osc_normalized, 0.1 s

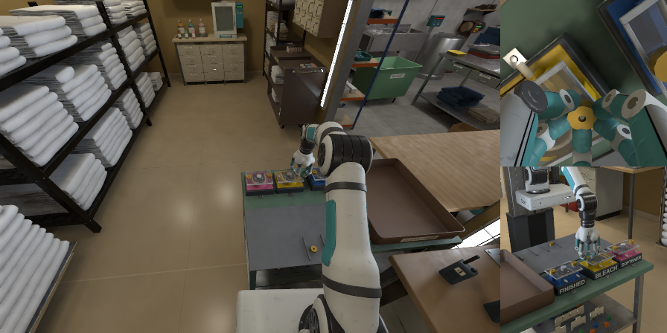R 724 -92 942, 0 0 -100, -100 -7 0, 18, tips 0 -18 146, 17 3 145, 8 14 145, -11 13 146, -17 -6 146. Base. Camera 25 185 1673, 72 -2 -70, -2 -100 0

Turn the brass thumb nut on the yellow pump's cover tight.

[0.000, 0.000, 0.000, 0.000, 0.000, 0.000, 0.94, 0.000, -0.074, 0.041, 0.111, 0.027, 0.057, 0.075, 0.062, 0.056, -0.068, 0.075, 0.063, -0.125, 0.012, 0.075, 0.000, 0.000, 0.000]
